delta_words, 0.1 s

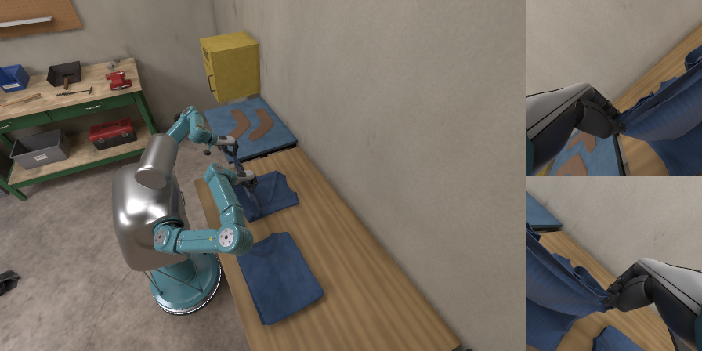R -72 858 701, 21 97 9, 89 -23 39, 0, tips 16 39 125, 22 52 126, 4 44 124. L -167 858 921, 21 97 9, -89 23 -39, 0, tips 15 -36 125, 21 -50 125, 4 -50 125. Base. Camera 1924, -1 75 67, 100 2 0

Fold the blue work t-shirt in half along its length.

R left 22 up 7 near 8 tipright 1t505541477i495471484m502490494 L left 21 up 7 near 9 tipaway 1 tipright 1t506457477i496527485m501514492
